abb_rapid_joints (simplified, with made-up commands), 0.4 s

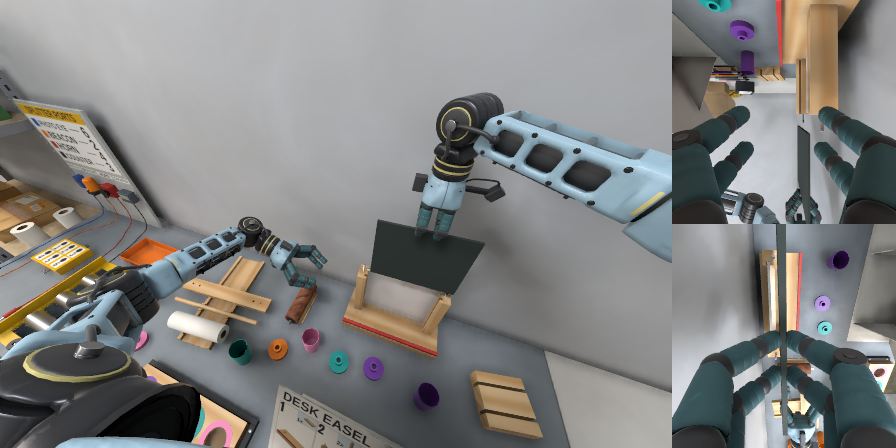R joints 107 11 -95 67 -73 96 56, 525 -21 445, -1 -1 -100, -100 -1 1, 0, tips 19 -8 130, 19 7 130, -19 8 130, -19 -8 131. L joints 30 55 -42 75 -50 76 -9, 474 232 237, 1 -91 -42, 100 1 1, 58, tips 18 37 131, 19 -37 131, -19 -37 131, -19 37 131. Torso joints 823. Base. Head 22 41. Camera 134 34 770, 70 27 -67, 37 -93 0
T_ROB_R: MoveAbsJ [107.5,10.7,-94.8,67.1,-73.5,95.7,55.6], v10, fine, tool0;
T_ROB_R: g_MoveTo 0.0;
T_ROB_R: Set_thumb [18.8,-8.1,129.6];
T_ROB_R: Set_index [18.6,7.2,130.4];
T_ROB_R: Set_middle [-18.6,7.5,130.4];
T_ROB_R: Set_ring [-18.6,-7.8,130.7];
T_ROB_L: MoveAbsJ [29.9,55.4,-41.7,75.1,-50.4,75.7,-8.8], v10, fine, tool0;
T_ROB_L: g_MoveTo 58.1;
T_ROB_L: Set_thumb [18.5,37.2,131.2];
T_ROB_L: Set_index [18.6,-37.1,130.8];
T_ROB_L: Set_middle [-18.6,-36.8,130.8];
T_ROB_L: Set_ring [-18.6,37.1,130.9];
Set_torso [822.7];
Set_base [0.0,0.0,0.0];
Set_head [21.5,41.4];

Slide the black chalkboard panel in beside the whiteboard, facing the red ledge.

T_ROB_R: MoveAbsJ [104.7,8.1,-96.1,64.8,-75.4,92.5,55.9], v80, fine, tool0;
T_ROB_R: Set_thumb [18.8,14.2,115.2];
T_ROB_R: Set_index [18.6,-27.4,103.6];
T_ROB_R: Set_middle [-18.6,-28.1,104.0];
T_ROB_R: Set_ring [-18.6,27.9,103.4];
T_ROB_L: MoveAbsJ [29.9,55.4,-41.7,75.2,-50.3,75.7,-8.8], v10, fine, tool0;
T_ROB_L: Set_thumb [18.5,36.7,131.1];
T_ROB_L: Set_index [18.6,-37.4,130.8];
T_ROB_L: Set_middle [-18.6,-37.2,130.8];
T_ROB_L: Set_ring [-18.6,37.4,131.0];
